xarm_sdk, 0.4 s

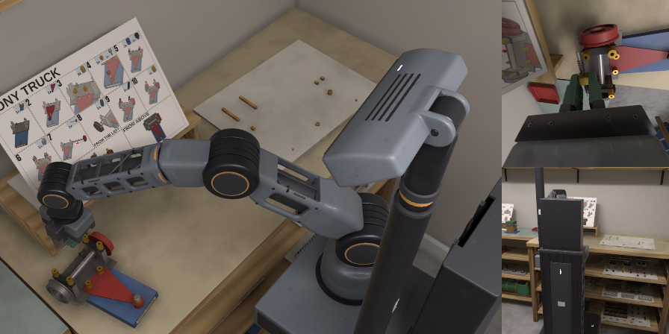R 559 344 133, 13 2 -99, -98 -16 -14, 13. Base. Camera -185 659 1186, 41 -51 -76, -78 -63 0
arm.set_servo_cartesian([558.9, 343.6, 133.2, -172.2, -0.3, -80.6])
arm.set_gripper_position(117)
base.move(0.0, 0.0, 0.0)

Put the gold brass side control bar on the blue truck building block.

arm.set_servo_cartesian([566.1, 377.0, 93.8, -171.9, -0.1, -80.1])
arm.set_gripper_position(78)
base.move(0.2, 0.0, 0.0)
